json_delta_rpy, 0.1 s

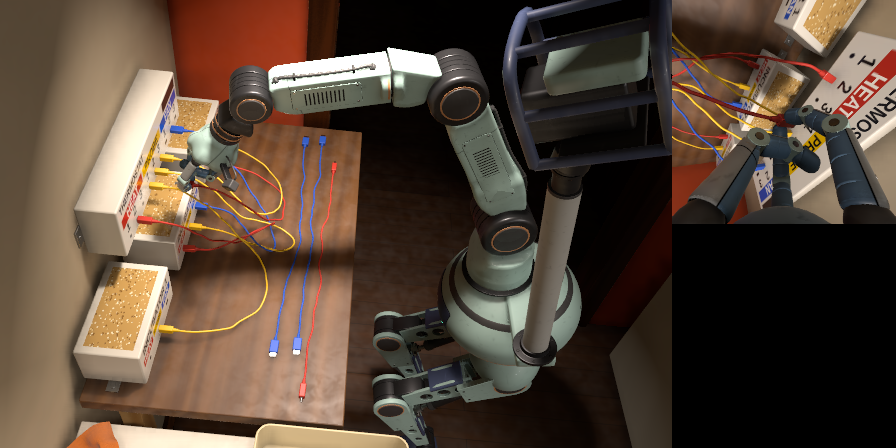R 605 65 239, 49 0 -87, 87 -1 49, 17, tips 0 28 102, 12 2 143, -10 0 142. Base. Camera 345 938 1129, -2 -67 -74, -100 -5 7

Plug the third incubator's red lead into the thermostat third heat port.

{"arm": {"position": {"x": 10.0, "y": 0.3, "z": -3.4}, "grip": 0.14}}
